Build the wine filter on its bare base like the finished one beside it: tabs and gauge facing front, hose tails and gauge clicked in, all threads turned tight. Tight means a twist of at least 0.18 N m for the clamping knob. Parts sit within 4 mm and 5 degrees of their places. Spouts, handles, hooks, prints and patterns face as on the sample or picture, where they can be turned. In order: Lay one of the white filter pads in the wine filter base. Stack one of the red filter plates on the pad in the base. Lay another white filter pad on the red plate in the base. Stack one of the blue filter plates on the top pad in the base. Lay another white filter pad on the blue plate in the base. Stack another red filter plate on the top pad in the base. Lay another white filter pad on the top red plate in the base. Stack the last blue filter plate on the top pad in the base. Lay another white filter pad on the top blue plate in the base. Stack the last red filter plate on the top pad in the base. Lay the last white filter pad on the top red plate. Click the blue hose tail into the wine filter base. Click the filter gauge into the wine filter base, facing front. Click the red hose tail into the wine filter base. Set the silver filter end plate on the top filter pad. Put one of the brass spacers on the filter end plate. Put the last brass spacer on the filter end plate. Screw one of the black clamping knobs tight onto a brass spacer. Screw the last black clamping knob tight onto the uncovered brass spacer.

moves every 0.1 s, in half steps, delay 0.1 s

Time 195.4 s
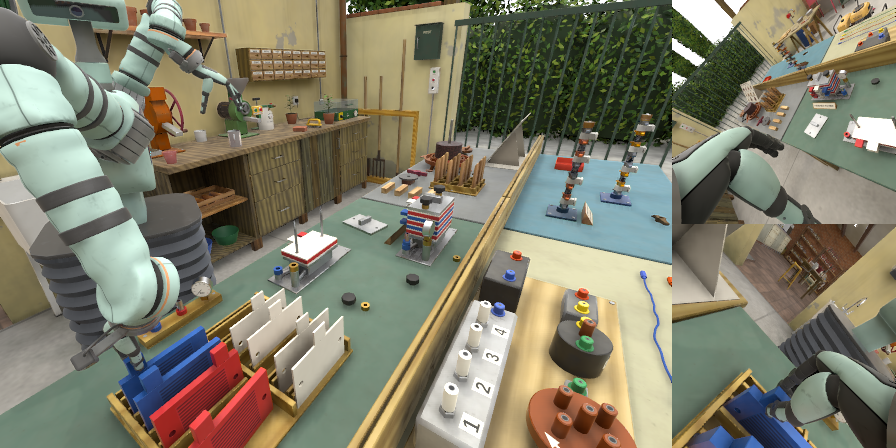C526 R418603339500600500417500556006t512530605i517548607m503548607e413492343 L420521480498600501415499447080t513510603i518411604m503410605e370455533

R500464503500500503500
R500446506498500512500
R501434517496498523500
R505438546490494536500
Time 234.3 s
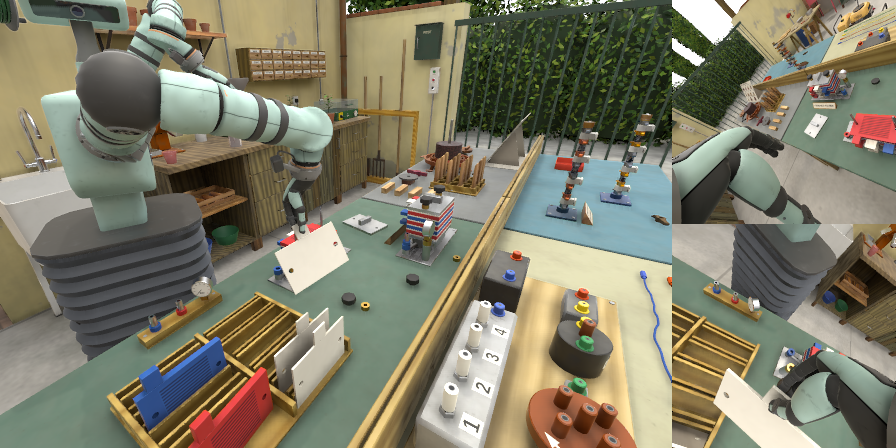C526 R481573401519590461448543574000t512534604i517546605m503546605e439504353 L420521480498600501415499447080t513510603i518411604m503410605e370455533

R511480611478524473500
R501490613469520474500
R488506613459510474500
R475518607452500473500
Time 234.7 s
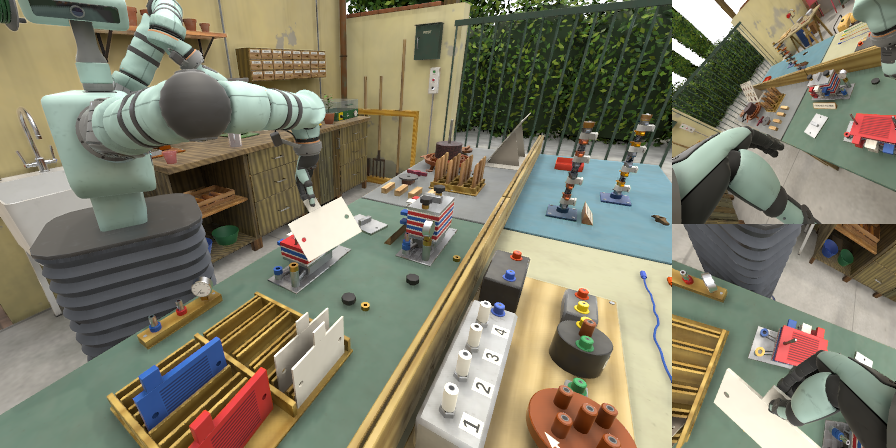C526 R484569428528573438473568568000t512534604i517546605m503546605e460511376 L420521480498600501415499447080t513510603i518411604m503410605e370455533

R463528594446490470500
R451538579445482472500
R442544569445476475500e510500674
R437548562447474476500e486494684
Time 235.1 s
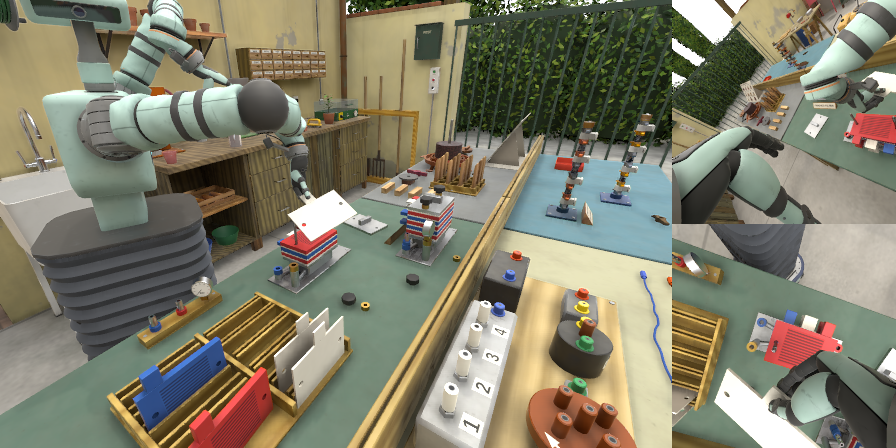C526 R476576447547535419486594532000t512534604i517546605m503546605e468513414 L420521481498600501415499447080t513510603i518411604m503410605e370455533

R436548564453474476500e458500692
R442544566460476479500e441516670
R461526559475484487500
R478510542488492495500
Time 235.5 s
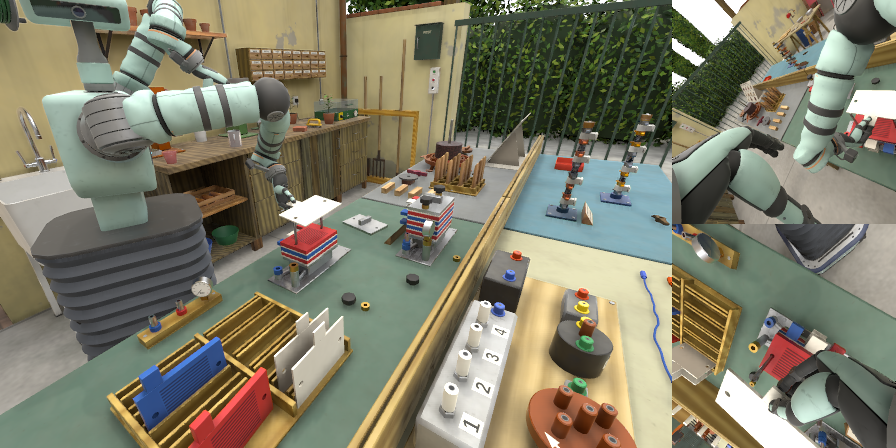C526 R465585461564497423501600496000t512534604i517546605m503546605e457515449 L420521481498600501415499447080t513510603i518411604m503410605e370455533

R492502519497498500500
hold
hold
hold
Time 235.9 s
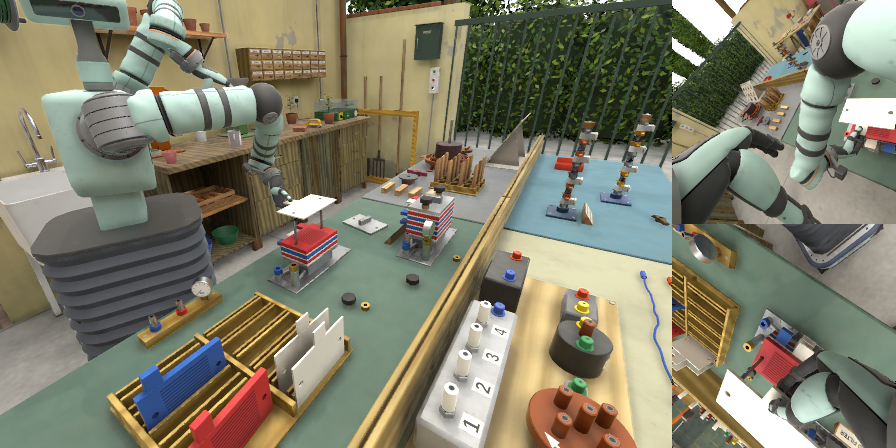C526 R463586465565494424502600494000t512534604i517546605m503546605e456516452 L420521481498600501415499447080t513510603i518411604m503410605e370455533

R497510497500498503500
R495520496499498507500
R495520496499498507500
R498516496
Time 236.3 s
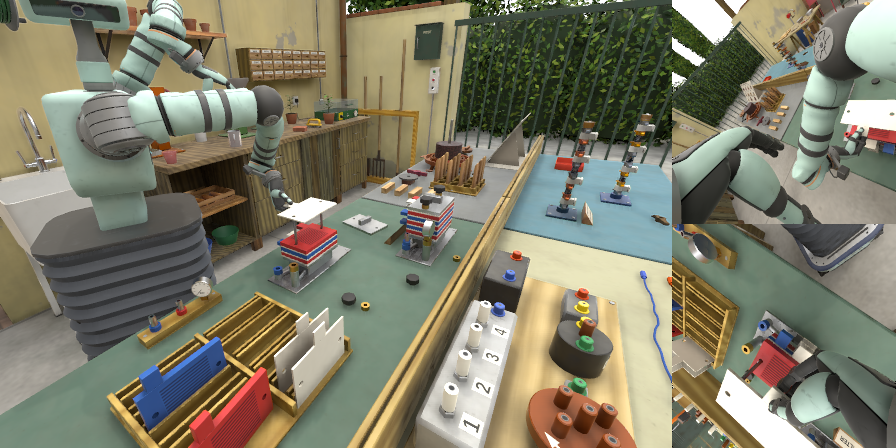C526 R463589465566496425499600493000t512534604i517546605m503546605e456518451 L419521481498600501415499447080t513510603i518411604m503410605e370455533

R500518497
R498520499
R497526500502500501500
R497530500505500504500
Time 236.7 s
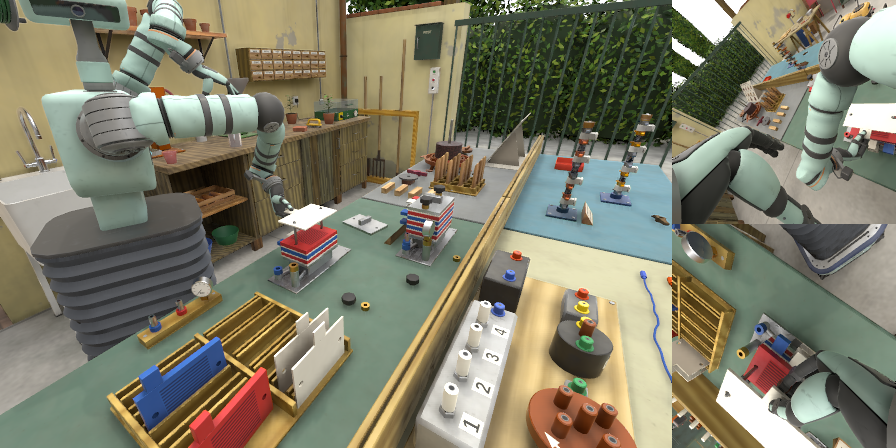C526 R463593465566496425498600493000t512534604i517546605m503546605e456521452 L420521481498600501415499447080t513510603i518411604m503410605e370455533

R498526499508500509500
R498518499508500512500
R498514499510500513500
R500512497510498513500
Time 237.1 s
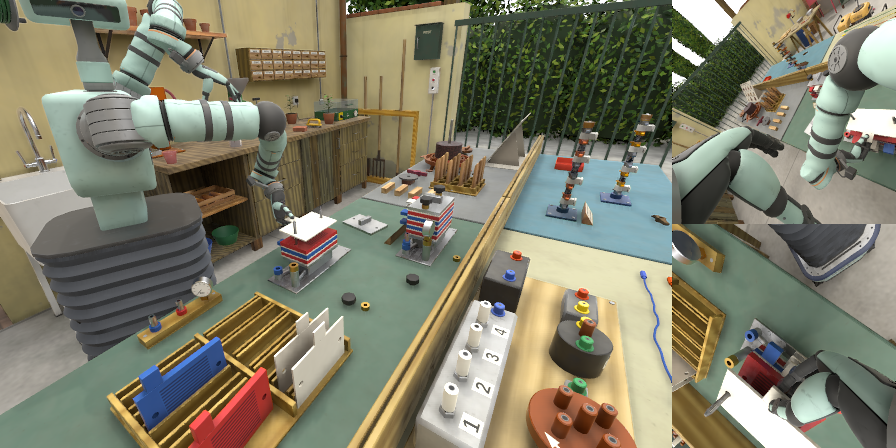C526 R463599465566504425492600498000t512534604i517546605m503546605e457526449 L420521481498600501415499447080t513510603i518411604m503410605e370455533

R500510497508500509500
R498506499505500507500
hold
R499498502
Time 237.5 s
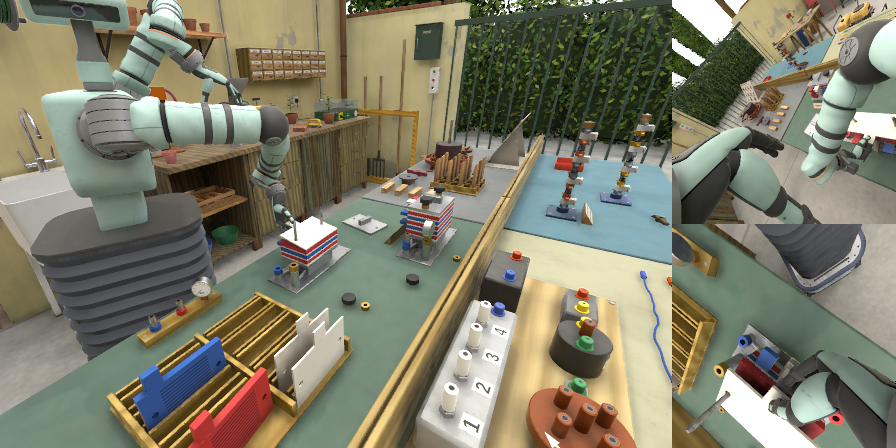C526 R463603464565513426484599503000t512534604i517546605m503546605e459528445 L420521481498600501415499447080t513510603i518411604m503410605e370455533

hold
hold
R498496499t499501500i500499501m501500501
R497492497i500500501m501500500
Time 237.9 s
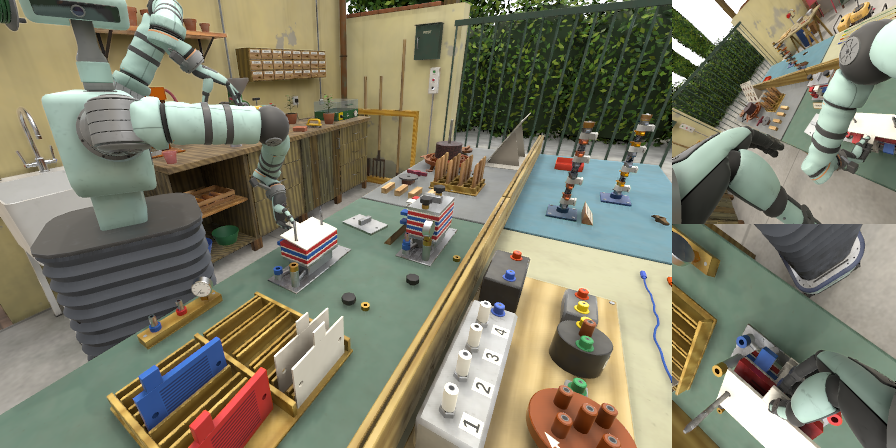C526 R463603465566514426483599503000t512534604i517546605m503546605e459528445 L420521481498600501415499447080t513510603i518411604m503410605e370455533

R494490500t500499500i500500499m500500499
R492492504i500501499m499501499
R488496508t500499499i500502499m499502499
R483500511t500498500i500503500m500503500
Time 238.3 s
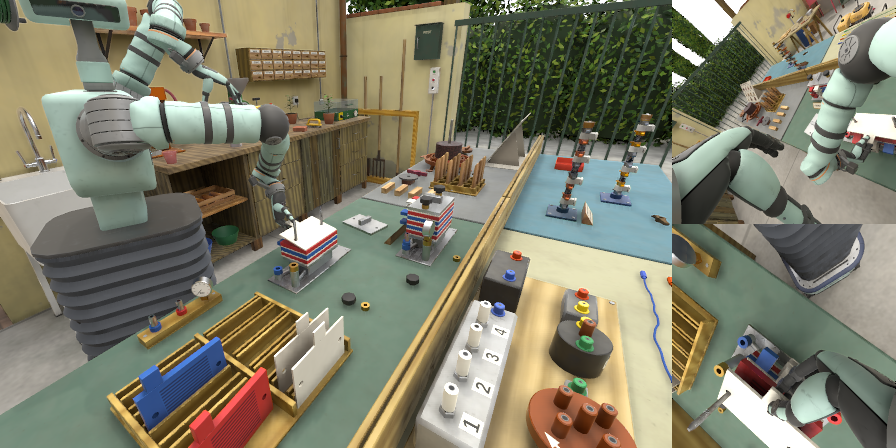C526 R463602465566514426483599503003t512532604i517547605m503547605e459527446 L420521481498600501415499447080t513510603i518411604m503410605e370455533

R478508513t500494500i500506500m500506500
R476514513t500488501i500512501m500511501
R470510517t500484501i500515501m500515501
R465504520502500501500t500487500
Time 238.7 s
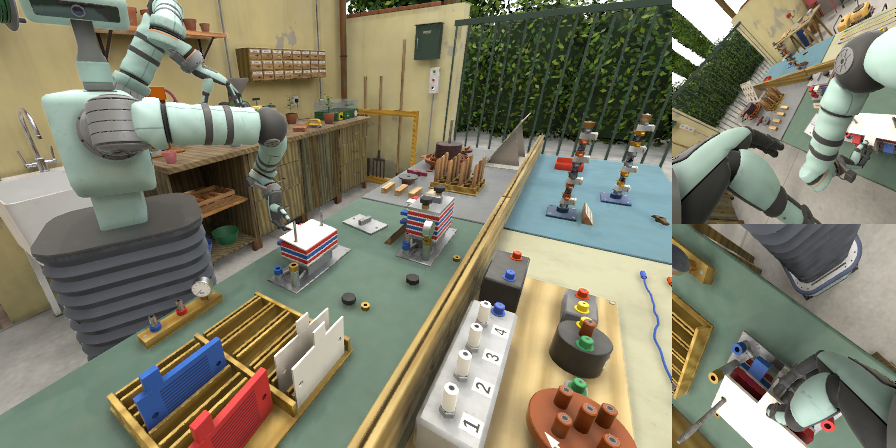C526 R458604468566514426483599503019t512524605i517556605m502555605e456530450 L420521481498600501415499447080t513510603i518411604m503410605e370455533

R463500510508500509500i500506500m501507500
R464498493514498520500
R473496470518496525500t501499500
R482496450521496528500
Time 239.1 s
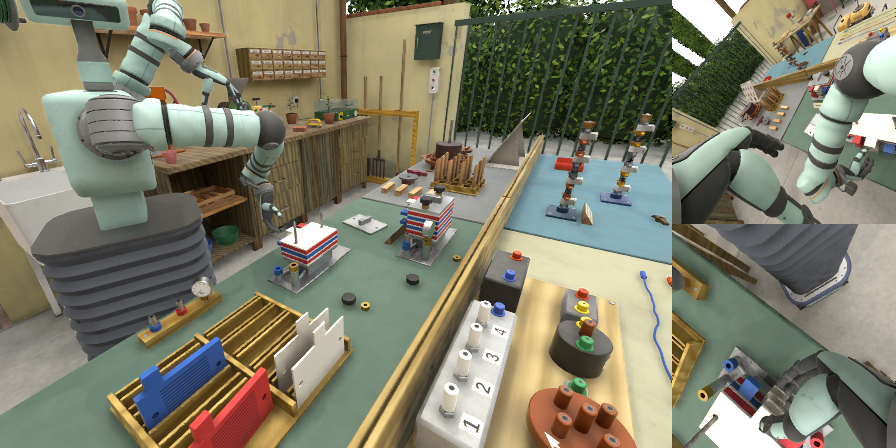C526 R450605469565526428473596510038t512514604i517565606m503565605e459531445 L419521481498600501415499447080t513510603i518411604m503410605e370455533

R486496436521498528500
R490494428520498530500
R491492424520498530500
R492492420520498530500
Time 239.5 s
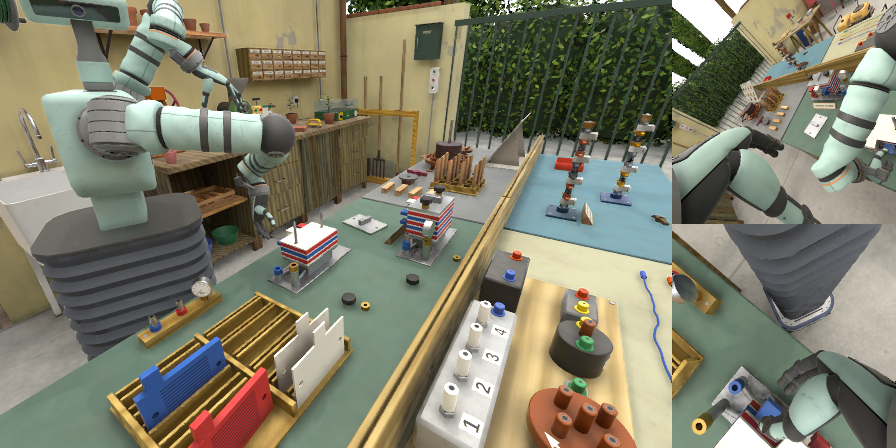C526 R447605455558551436453585524038t513514605i517565605m503565605e467531419 L420521481498600501415499447080t513510603i518411604m503410605e370455533

R491490414517498530500
R492488407517500530500
R493488403520500530500
R493486397520500530500
